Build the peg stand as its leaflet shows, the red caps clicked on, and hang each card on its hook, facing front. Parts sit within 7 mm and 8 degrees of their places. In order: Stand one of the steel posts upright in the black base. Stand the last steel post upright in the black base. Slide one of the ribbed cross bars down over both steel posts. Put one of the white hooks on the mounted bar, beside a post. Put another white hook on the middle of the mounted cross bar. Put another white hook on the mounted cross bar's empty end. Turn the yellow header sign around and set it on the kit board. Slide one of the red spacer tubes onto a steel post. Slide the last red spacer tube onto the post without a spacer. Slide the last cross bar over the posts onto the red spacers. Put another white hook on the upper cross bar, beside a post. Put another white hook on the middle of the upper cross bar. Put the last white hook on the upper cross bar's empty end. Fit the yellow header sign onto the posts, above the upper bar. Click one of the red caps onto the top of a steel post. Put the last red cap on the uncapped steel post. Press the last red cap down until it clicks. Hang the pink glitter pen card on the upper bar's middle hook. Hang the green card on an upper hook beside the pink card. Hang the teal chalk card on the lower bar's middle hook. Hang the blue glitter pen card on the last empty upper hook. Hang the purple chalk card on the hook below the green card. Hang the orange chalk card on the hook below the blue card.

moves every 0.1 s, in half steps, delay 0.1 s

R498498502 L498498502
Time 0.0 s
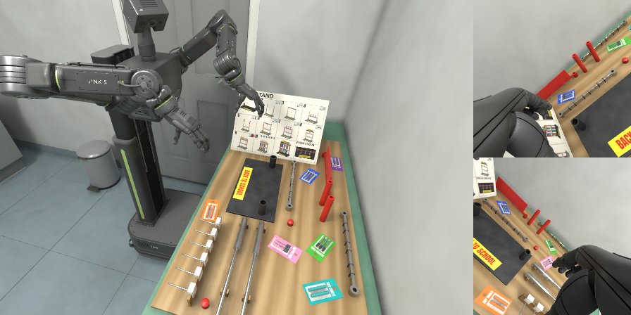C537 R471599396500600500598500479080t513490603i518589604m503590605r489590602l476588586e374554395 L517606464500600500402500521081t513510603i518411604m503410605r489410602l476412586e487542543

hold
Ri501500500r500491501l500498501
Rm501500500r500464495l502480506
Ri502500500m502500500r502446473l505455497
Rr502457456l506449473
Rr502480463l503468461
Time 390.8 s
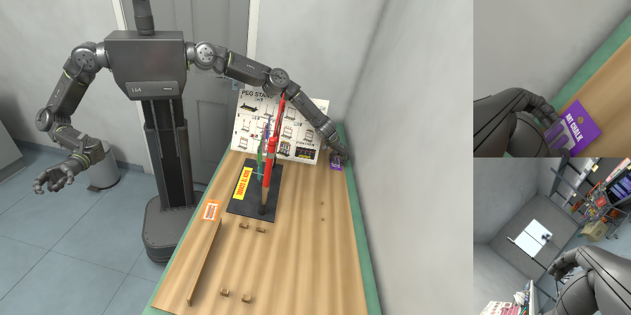C537 R381618369549493413413500451054t512506605i520573605m505572605r492534555l482532550e321622462 L627670473503599516402500520034t512484604i520436606m505439605r492466551l482466546e545587500

Li498516496r500500498l500500498
hold
hold
Lt504475493r500499498l500499498
L498496502
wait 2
Lr500499499
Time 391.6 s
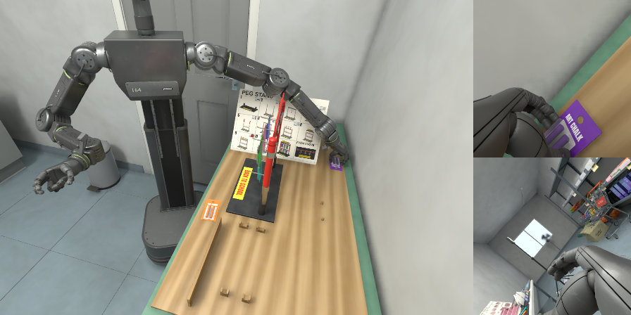C537 R381618369549493413413500451054t512506605i520573605m505572605r492534555l482532550e321622462 L627670473503599516402500521034t512484604i520436606m505439605r492465548l482465543e545587500

hold
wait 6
Lt502487498i499508499m500506499
Lt499500500i500499500m500501500
Lt500501500m500499500
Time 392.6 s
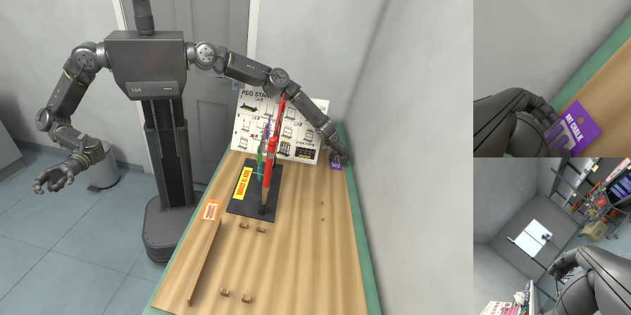C537 R381618369549493413413500451054t512506605i520573605m505572605r492534555l482532550e321622462 L627670473503599516402500521034t513484604i519436606m505439605r492465547l482465543e545587500

Lt500501500i500498500m500499500
Lt500501500i500497500m500498500
Lt500502500i500497500m500498500
Lt500506500i500496500m500494500r500500502l500500502
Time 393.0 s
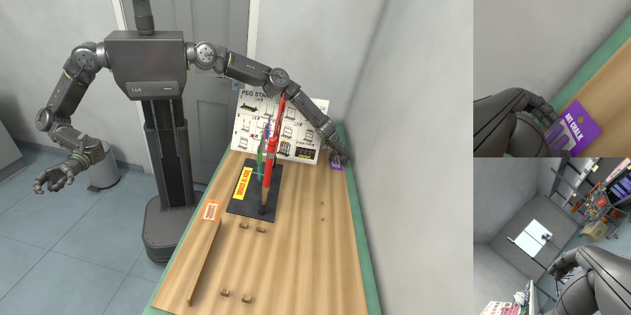C537 R381618369549493413413500451054t512506605i520573605m505572605r492534555l482532550e321622462 L627670473503599516402500521039t512487605i519433606m505436606r492465547l482465543e545587500

Lt500504500i500498500m500495500r500501503l500501503
Lr500501506l500502505
hold
L496496502496500500500l500500503
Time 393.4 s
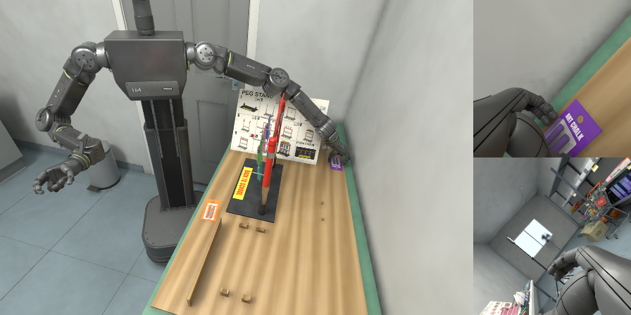C537 R381618369549493413413500451054t512506605i520573605m505572605r492534555l482532550e321622462 L627670473503599516402500521047t512491605i519431606m505431606r492466552l482467547e545587500

L496496502492502501500r500500502l501500501
L496496504490502503500t500499500l501500501
L496496504490504503500r500500502l500500501
Ll500500501
